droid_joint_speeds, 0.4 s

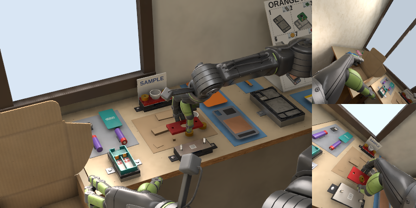R joints 93 13 -88 89 56 -96 93, 547 -12 67, 0 0 -100, 94 -34 0, 39, tips 15 19 124, 24 73 125, 7 73 125, -10 43 56, -22 42 51. L joints -18 53 94 142 89 -90 88, 275 405 289, 76 -53 -38, -60 -79 -9, 96, tips 15 12 123, 21 -106 124, 4 -106 125, -13 -107 122, -28 -104 102. Torso joints 272. Base. Camera -271 795 900, 63 -54 -56, -67 -74 -4

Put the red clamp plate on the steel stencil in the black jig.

[-0.06, -0.02, 0.02, 0.36, -0.02, -0.20, 0.30, 0.74, 0.000, 0.000, 0.000, 0.000, 0.000, 0.000, 0.000, 0.000, 0.000, 0.000, 0.000, 0.000, 0.000, 0.000, 0.000, 0.00, 0.00, 0.00, 0.00, 0.00, 0.00, 0.00, 0.00, 0.000, 0.000, 0.000, 0.000, 0.000, 0.000, 0.000, 0.000, 0.000, 0.000, 0.000, 0.000, 0.000, 0.000, 0.000, 0.000, 0.000, 0.000, 0.000]
